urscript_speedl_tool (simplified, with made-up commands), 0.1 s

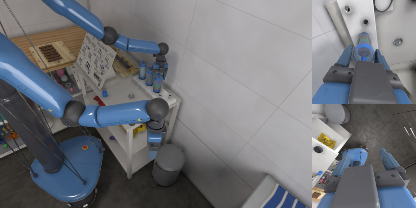R 53 665 400, 0 100 0, 4 0 -100, 94. L 101 784 1002, 0 100 0, -97 0 -25, 67. Base. Camera 931, 8 72 69, 99 -11 0

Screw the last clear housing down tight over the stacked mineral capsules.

right: speedl(in_tool([0.000, 0.000, 0.000, 0.00, 0.00, 0.00]), a=5)
right: rq_move(0)
left: speedl(in_tool([-0.007, 0.008, -0.001, 0.01, 0.00, -2.08]), a=5)
left: rq_move(73)
set_base([0.000, 0.000, 0.00])
